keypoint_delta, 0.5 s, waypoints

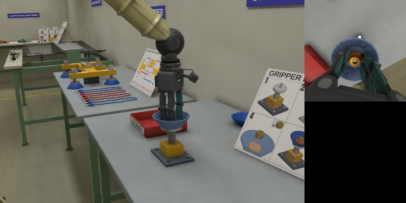R 51 314 953, 0 100 1, -50 1 -86, 40. Camera 458, -1 27 96, 100 3 0

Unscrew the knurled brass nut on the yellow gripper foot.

R499499500480501466521501534
